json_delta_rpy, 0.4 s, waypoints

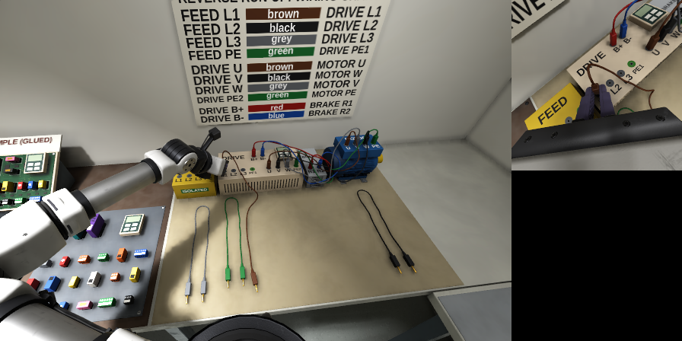R 805 49 113, 61 -36 -71, -51 -86 0, 11. Base. Head -6 43. Camera 252 -8 607, 72 -7 -69, -10 -100 0

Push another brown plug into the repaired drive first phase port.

{"arm": {"position": {"x": -0.2, "y": -1.0, "z": -5.0}, "rotation": {"roll": -0.1, "pitch": 0.1, "yaw": 0.0}, "grip": 0.00}}
